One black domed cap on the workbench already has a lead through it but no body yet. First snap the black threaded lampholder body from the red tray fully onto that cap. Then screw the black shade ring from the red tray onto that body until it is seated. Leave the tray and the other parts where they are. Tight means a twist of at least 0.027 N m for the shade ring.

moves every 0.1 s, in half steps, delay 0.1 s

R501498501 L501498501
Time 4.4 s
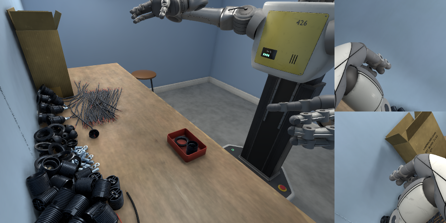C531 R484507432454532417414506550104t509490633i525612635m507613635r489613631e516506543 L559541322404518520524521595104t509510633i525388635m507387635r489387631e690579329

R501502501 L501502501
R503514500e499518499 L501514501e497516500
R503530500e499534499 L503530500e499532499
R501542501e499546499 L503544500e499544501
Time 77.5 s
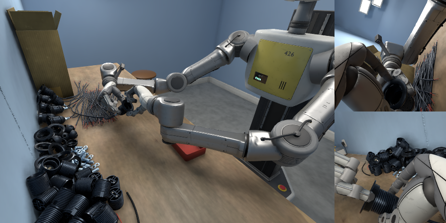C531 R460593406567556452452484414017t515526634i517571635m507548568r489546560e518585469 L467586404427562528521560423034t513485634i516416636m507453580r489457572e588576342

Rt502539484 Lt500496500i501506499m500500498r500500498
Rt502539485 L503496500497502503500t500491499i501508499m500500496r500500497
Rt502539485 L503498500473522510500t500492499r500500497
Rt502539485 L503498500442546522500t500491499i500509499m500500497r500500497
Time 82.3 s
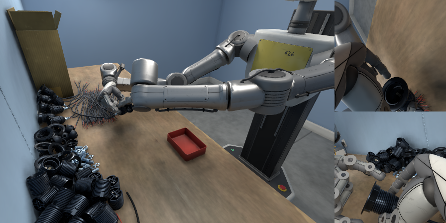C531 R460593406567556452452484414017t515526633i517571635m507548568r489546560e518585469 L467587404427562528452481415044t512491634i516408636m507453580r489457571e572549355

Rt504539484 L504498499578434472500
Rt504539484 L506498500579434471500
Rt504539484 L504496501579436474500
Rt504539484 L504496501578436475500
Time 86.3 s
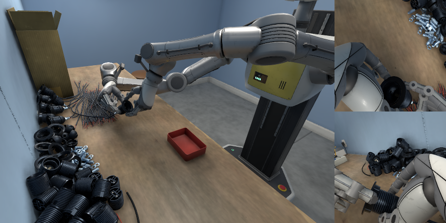C531 R459593406567556452452484414017t515527633i517571635m507548568r489546560e518585469 L466587403426560531485440578032t513483634i517419636m507452568r489453560e569516368

Rt505539484 L504494501424560532500t500493499
Rt505539484 L504496501424560532500t500494500i501507499
Rt505539485 L506496503449542520500t500497500i500503500e499484530
Rt505539485 L506496503480516509500t500499500i500499500
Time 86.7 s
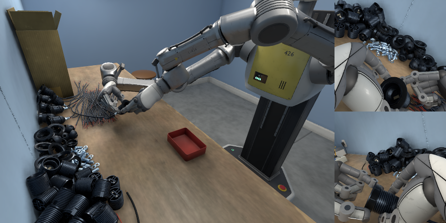C531 R460593406567556452452484414017t515526633i517571635m507548568r489546560e518585469 L466587404427560531536495593033t513484634i517419636m507452568r489453560e570503379

Rt505539485 Lt500500499
Rt505539484 Lt500501500i500499500
Rt505539484 Lt500501500
Rt505539484 Lt499502500i500498500
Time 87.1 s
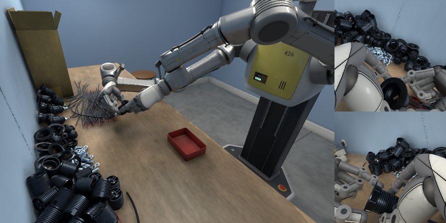C531 R460593406567556452452484414017t515526633i517571635m507548568r489546560e518585469 L466587404426560531536497593036t513486634i516417636m507452568r489453560e570503379

Rt505539485 Lt499505500i500493500m500501502r500501502
Rt505539485 L504498499t499506500i500489499m500501506r500501505
Rt505539484 Lt499504500i500493499m500502508r500501506
Rt505539484 L503498500503498500500t500501500m500501508r500501506
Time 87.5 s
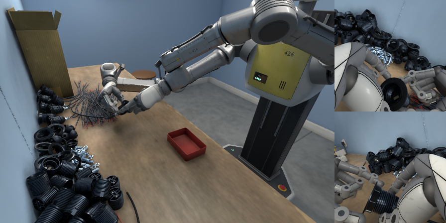C531 R460593406567556452452484414017t515526634i517571635m507548568r489546560e518585469 L466587404426560531536496593044t512491634i516408635m507453572r489454564e570503379

Rt505539484 L503498500527478490500t500499500i500501500m500500506r500501505
Rt505539485 L503498497556454477500r501502504
Rt505539485 L503498497575440470500
Rt505539484 L504500499579438468500
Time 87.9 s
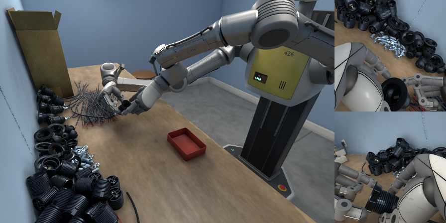C531 R460593406567556452452484414017t515526634i517571635m507548568r489546560e518585469 L466587404426560530505460592044t512491634i516408635m507453579r489457571e569508373

Rt505539484 L504500499579440468500m500500501r500500501
Rt505539485 L504498499579440468500
Rt505539485 L503498500580438470500
Rt506539484 L503500500582438468500
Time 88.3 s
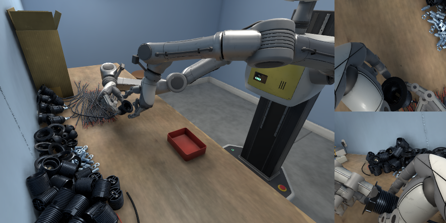C531 R460593406567556452452484414017t515526634i517571635m507548568r489546560e518585469 L466587404426560530461425554044t512490634i516408635m507453580r490457571e569518367

Rt506539484 L506502500579438468500
Rt506539485 L506500500579438468500
Rt506539485 L504498501580438470500
Rt506539485 L504500501579438471500
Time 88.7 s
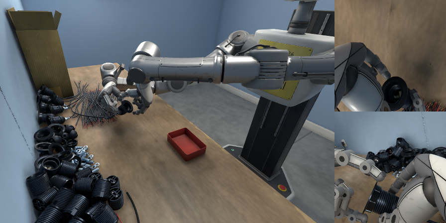C531 R460593406567556452452484414017t515526634i517571635m507548568r489546560e518585469 L466587404426560531433431472044t512490634i516408635m507453580r489457571e568536364

Rt506539484 L506500500579438468500
Rt506539484 L506500500579438468500
Rt506539485 L503500500579438471500
Rt506539485 L503498500579436471500
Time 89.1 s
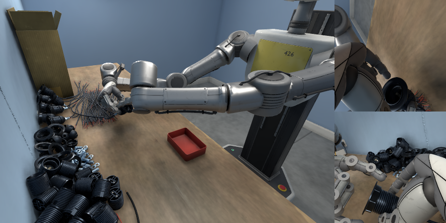C531 R459593406567556452452484414017t515526633i517571635m507548568r489546560e518585469 L466587404426561531445473421044t512490634i516408635m507453580r489457571e570546359

Rt506539485 L506498500580436470500
Rt506539484 L506498500580438470500
Rt506539484 L504498501580438470500
Rt506539485 L504496501576438471500
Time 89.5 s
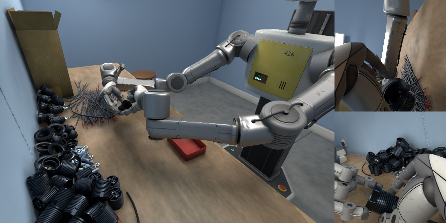C531 R460593406567556452452484414017t515526633i517571635m507548568r489546560e518585469 L466587404427561531490535407044t512490634i516408635m507453580r489457571e580565348

Rt506539485 L504496499552458481500
Rt506539485 L506498500523482494500
Rt506539484
Rt506539484
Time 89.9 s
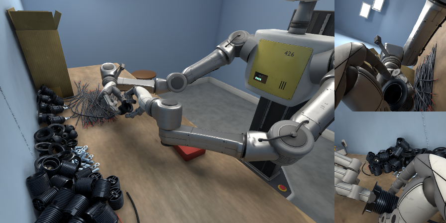C531 R460593406567556452452484414017t515526634i517571635m507548568r489546560e518585470 L467587404426560531518561423044t512490634i516408635m507453580r489457571e588577344

Rt506539485
Rt506539485 Lt500501500i500501500
Rt506539485 L501496504499492493500t499500500i500503500
Rt506539484 L500494506496482484500t500497500i500505500m500500498r500500498
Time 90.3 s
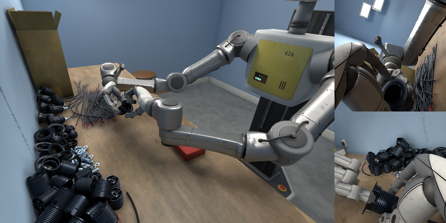C531 R460593406567556452452484414017t515526634i517571635m507548568r489546560e518585469 L467587404426561530518561423044t512491634i516409635m507453580r489457571e588578344

Rt506539484 L501492501496484487500t500499500i500503500m500499500r499500500
Rt506539485 Lt501496500i500504500r500500501
Rt506539485 L503498500t501494500i500507500m500500501r500500501
Rt506539485 Lt502491500i500505500
